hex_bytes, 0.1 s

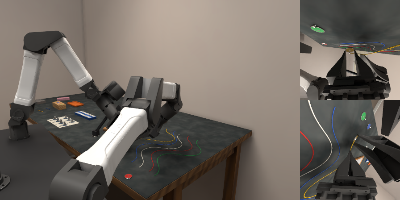R -50 345 799, -66 69 29, -69 -71 12, 0. L -91 350 780, 67 59 -45, 45 17 88, 24. Camera 394, 0 23 97, 100 -1 0

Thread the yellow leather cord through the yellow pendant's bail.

800800800800800800FFF7FB80F8007F47FC826B54
